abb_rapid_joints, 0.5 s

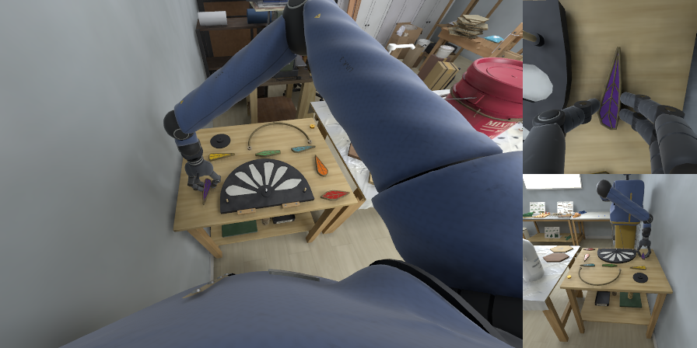R joints 101 -6 -121 101 -56 4 106, 591 223 23, 0 2 -100, 0 100 2, 32, tips 0 -28 176, 15 27 178, -15 27 178. Torso joints 697. Base. Head -4 54. Camera 130 -6 724, 59 -4 -81, -7 -100 0
MoveAbsJ [101.0,-5.9,-120.6,101.2,-56.0,4.4,105.7], vmax, fine, tool0;
g_MoveTo 32.3;
Set_thumb [0.0,-27.9,176.4];
Set_index [15.2,26.8,177.7];
Set_middle [-15.2,27.2,177.8];
Set_torso [697.5];
Set_base [0.0,0.0,0.0];
Set_head [-3.9,53.6];

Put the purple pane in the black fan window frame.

MoveAbsJ [104.8,-3.6,-119.1,104.4,-56.4,6.8,102.1], vmax, fine, tool0;
g_MoveTo 17.1;
Set_thumb [0.0,-7.7,168.8];
Set_index [15.2,9.8,172.8];
Set_middle [-15.2,9.2,172.8];
